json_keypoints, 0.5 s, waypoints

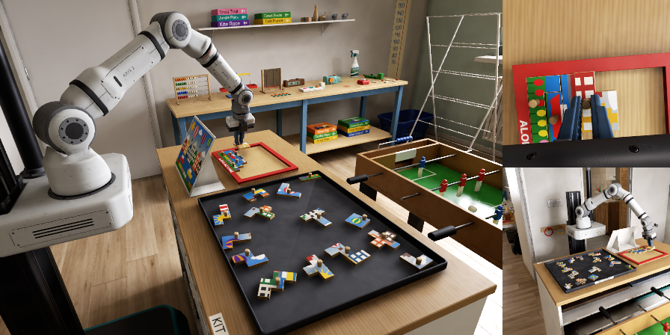R 618 357 68, -2 31 -95, 100 6 0, 10. Base. Camera 235 -860 536, 30 85 -42, 93 -36 -5
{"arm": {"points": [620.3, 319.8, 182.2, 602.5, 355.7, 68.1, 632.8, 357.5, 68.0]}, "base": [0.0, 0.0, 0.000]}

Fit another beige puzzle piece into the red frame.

{"arm": {"points": [621.8, 318.3, 172.4, 609.0, 354.5, 58.3, 629.2, 355.7, 58.2]}}
